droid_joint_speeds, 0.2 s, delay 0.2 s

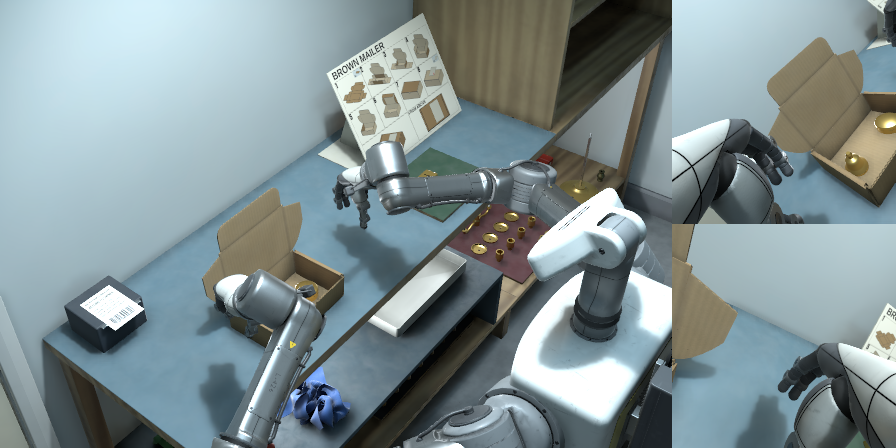R joints 58 50 -46 111 40 -101 79, 700 -237 120, 2 0 -100, 93 -37 2, 67, tips 12 10 134, 26 92 135, 7 92 135, -11 43 72. L joints 51 56 -35 130 48 -84 52, 629 185 172, 16 -5 -99, -94 30 -17, 40, tips 14 -22 134, 26 -79 135, 7 -79 135, -11 -43 71. Torso joints 620. Base. Camera -194 887 1289, 49 -59 -64, -78 -63 -2

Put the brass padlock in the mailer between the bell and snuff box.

[-0.06, 0.13, 0.11, -0.24, -0.03, -0.22, 0.27, 0.34, 0.000, 0.000, 0.000, 0.000, 0.000, 0.000, 0.000, 0.000, 0.000, 0.000, 0.000, 0.000, 0.00, 0.00, 0.00, 0.00, 0.00, 0.00, 0.00, 0.61, 0.000, 0.000, 0.000, 0.000, 0.000, 0.000, 0.000, 0.000, 0.000, 0.000, 0.000, 0.000, 0.001, 0.000, 0.000, 0.00]
